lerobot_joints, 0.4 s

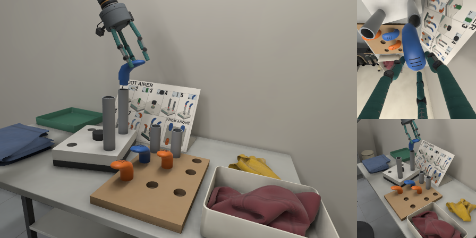R joints 17 -20 43 59 -56 88 30, 702 -167 376, 12 -48 -87, 73 64 -25, 62. Torso joints 901. Base. Camera -56 -584 430, 91 28 -30, 32 -94 8
{"j1.pos": 17.3, "j2.pos": -20.0, "j3.pos": 42.7, "j4.pos": 59.0, "j5.pos": -56.1, "j6.pos": 88.2, "j7.pos": 29.7, "grip.pos": 48, "t1.pos": 900.7, "forward.pos": 0.0, "left.pos": 0.0, "turn_left.pos": 0.0}

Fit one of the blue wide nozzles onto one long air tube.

{"j1.pos": 14.0, "j2.pos": -17.6, "j3.pos": 46.4, "j4.pos": 52.6, "j5.pos": -57.5, "j6.pos": 91.0, "j7.pos": 27.7, "grip.pos": 41, "t1.pos": 900.7, "forward.pos": 0.0, "left.pos": 0.0, "turn_left.pos": 0.0}
